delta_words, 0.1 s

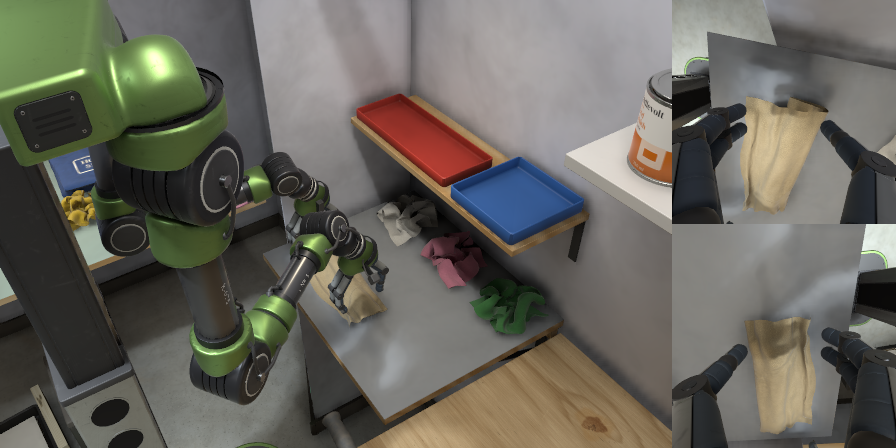R -16 1032 982, 0 100 -1, -86 0 -51, 82, tips 0 -50 146, 12 49 147, -12 49 146. L -122 1032 1190, -3 100 4, 82 0 57, 82, tips 0 50 146, 12 -49 147, -12 -49 147. Base. Camera 1997, -4 64 77, 100 7 0

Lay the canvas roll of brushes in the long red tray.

R right 10 down 5 away 3 cw 1 open 1t500499500i500500500m500500500 L right 11 down 5 away 8 tipaway 1 cw 1 open 1t500500500i500500500m500500500 B500500500
